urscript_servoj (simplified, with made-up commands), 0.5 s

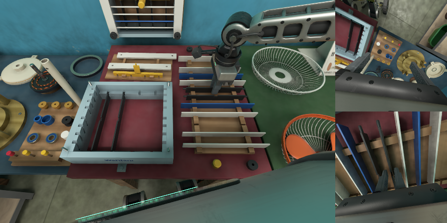R joints 94 56 -113 107 -93 71 -26, 419 -261 34, 0 0 -100, 97 -23 0, 18. L joints 105 77 -76 114 -74 114 -139, 340 350 276, 0 0 -100, 0 100 0, 110. Torso joints 360. Base. Head -13 57. Camera 108 -16 439, 52 -12 -84, -23 -97 0
right: servoj([1.6419, 0.9757, -1.9679, 1.8605, -1.6307, 1.2386, -0.4482])
right: rq_move(213)
left: servoj([1.8404, 1.3425, -1.3314, 1.9950, -1.2892, 1.9961, -2.4210])
left: rq_move(0)
set_torso([0.360])
set_base([0.000, 0.000, 0.0000])
set_head([-0.2309, 1.0017])

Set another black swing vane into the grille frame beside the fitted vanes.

right: servoj([1.6452, 0.9772, -1.9619, 1.8627, -1.6270, 1.2449, -0.4496])
right: rq_move(255)
